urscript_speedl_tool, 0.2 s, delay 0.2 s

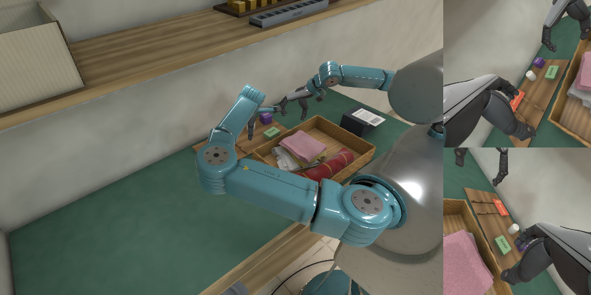R 257 653 920, 0 100 0, -85 0 52, 62, tips 15 9 125, 21 85 125, 4 85 125. L 59 622 798, 0 100 0, 17 0 -99, 75, tips 15 -2 125, 21 -92 126, 4 -92 125. Base. Camera 794, -4 66 75, 100 6 0

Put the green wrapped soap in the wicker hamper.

speedl(in_tool([0.028, 0.119, 0.066, -0.01, 0.00, 0.50]), a=5) # right
rq_move(90) # right
set_thumb([0.000, 0.000, 0.000]) # right
set_index([0.000, 0.000, 0.000]) # right
set_middle([0.000, 0.000, 0.000]) # right
speedl(in_tool([-0.109, -0.007, 0.000, 0.02, -0.01, -0.62]), a=5) # left
rq_move(50) # left
set_thumb([0.000, 0.000, 0.000]) # left
set_index([0.000, 0.000, 0.000]) # left
set_middle([0.000, -0.005, 0.000]) # left
set_base([0.000, 0.000, 0.00])
